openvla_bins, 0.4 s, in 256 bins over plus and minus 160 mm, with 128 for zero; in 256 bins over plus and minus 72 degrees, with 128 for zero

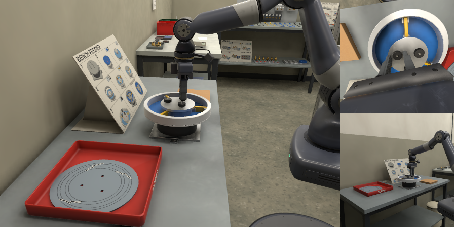R 45 -67 989, -1 91 41, 6 41 -91, 33. Camera 479, 1 -91 -42

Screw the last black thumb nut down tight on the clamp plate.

136 99 113 128 128 128 77
